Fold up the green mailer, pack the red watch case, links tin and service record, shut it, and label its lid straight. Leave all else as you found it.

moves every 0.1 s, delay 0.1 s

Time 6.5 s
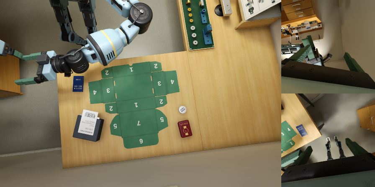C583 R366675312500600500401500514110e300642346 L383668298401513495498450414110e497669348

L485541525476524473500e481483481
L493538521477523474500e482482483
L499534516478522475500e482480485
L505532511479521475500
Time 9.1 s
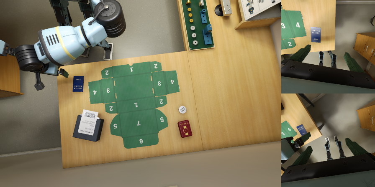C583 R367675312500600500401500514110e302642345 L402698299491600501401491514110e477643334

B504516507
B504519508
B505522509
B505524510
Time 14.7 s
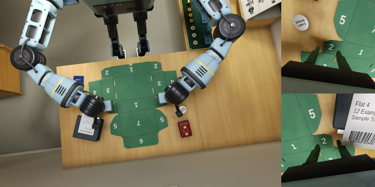C583 R457729261509600502401509486055e389668306 L532729272491600499401491486054e584659331

R501502500 L500502500
R501509500 L498509500
R502517501 L497517500
R502518501 L497518500
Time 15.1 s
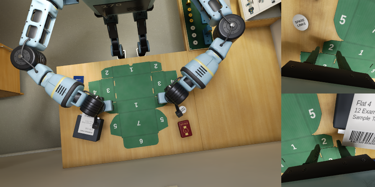C583 R457733262509600501401509486055e390670306 L531733272491600499401491486054e584662331

R502514501 L498514500
R501508501 L499508500
R501505500 L499505500
hold
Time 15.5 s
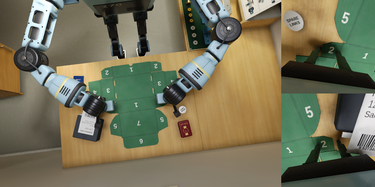C583 R458736262509600501401509486055e391671306 L531736272492600498401491486055e583663330

R500504500
L500503500
R500503500
hold
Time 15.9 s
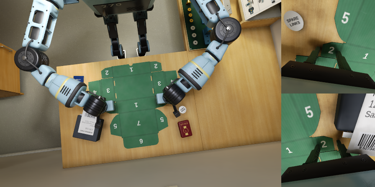C583 R457736262508600501401508486055e391671306 L531736272492600499401492486054e583663330

hold
R505503501 L496502501
R509502502 L493502502
R511501503 L491501502
R509501502 L493501501
L495500500
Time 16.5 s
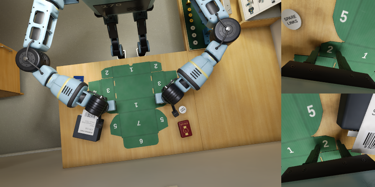C583 R460736262508600501401508487056e393671306 L529736272492600499401492486055e582663330

hold
R504500501
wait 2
R504496501 L496495501
R504490501500500498500 L496490501500501502500
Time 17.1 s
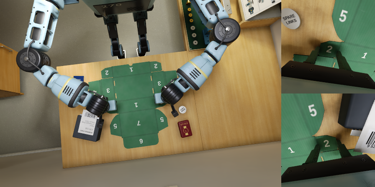C583 R460736262507600501401507487056e393671305 L529736272493600499401493486055e582663330

R506483501500500495500 L494483499499501505500
R508479502501500491500 L491479499499500509500
R512477502502499486500 L488477499498500514500
R515477503502499484500 L485477498498501516500
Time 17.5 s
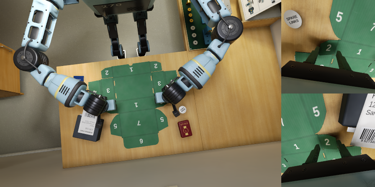C583 R461729262515599502402515487056e389669306 L527729272485599498402485486056e585661332

R519479503502500484500 L482479497498500516500
R522483503503500485500 L479482497498500515500
R524489503502500487500 L477488497498500513500
R525495504502500490500 L476493497499500510500
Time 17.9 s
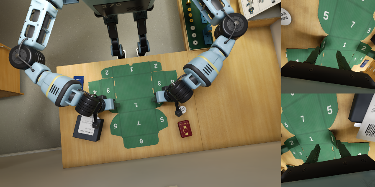C583 R469720263536593505408536488055e387671307 L520720271464593495408464487055e588663333

R525501504501500494500 L475500497499500506500
R524507504501500496500 L475506497500500504500
R521515503 L478514497e487505492
R517522502 L482520497
